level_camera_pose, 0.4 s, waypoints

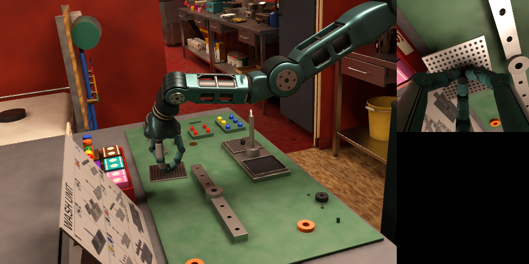R -129 496 1025, 0 100 0, 75 0 -67, 9, tips 0 -14 152, 11 6 152, -11 6 152. Base. Camera 1487, -3 37 93, 100 9 0
R468624506500600500575500433009t500500500i500500500m500500500 B500500500

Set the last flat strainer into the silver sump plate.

R468615506500600500575500433011t500521488i474484481m525486482
